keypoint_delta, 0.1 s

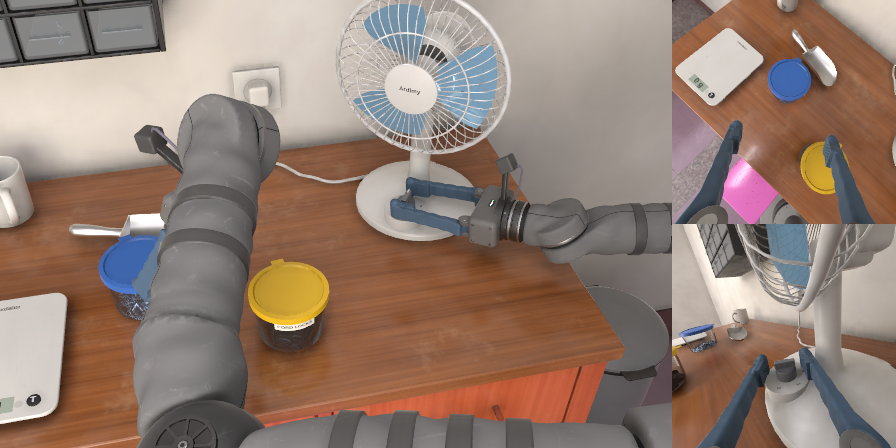R 111 743 935, -89 11 45, 45 0 89, 48. L -184 623 665, -31 90 30, 70 0 71, 124. Camera 801, 0 65 76, 100 1 0

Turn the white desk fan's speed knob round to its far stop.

R493501504499499499499499499 L500500500503499503496500497
